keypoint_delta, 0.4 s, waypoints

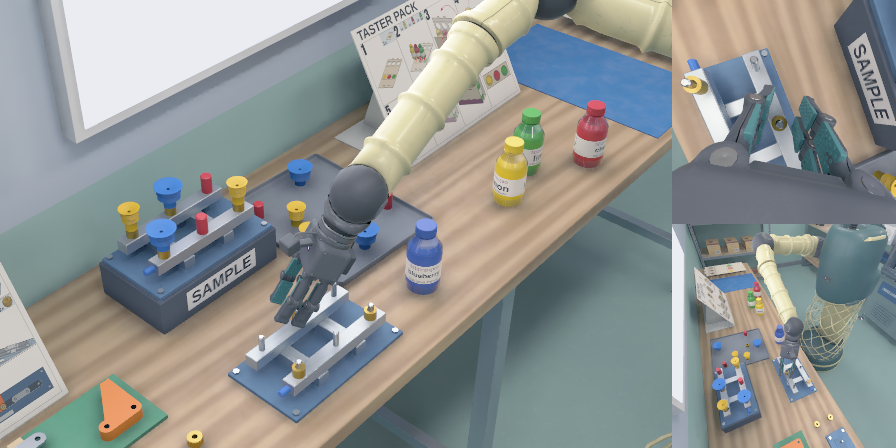R -69 1108 1215, -45 89 -9, -20 -1 98, 35. Camera 1996, 0 61 79, 100 0 0

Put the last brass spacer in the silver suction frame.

R520451545500501503500500493
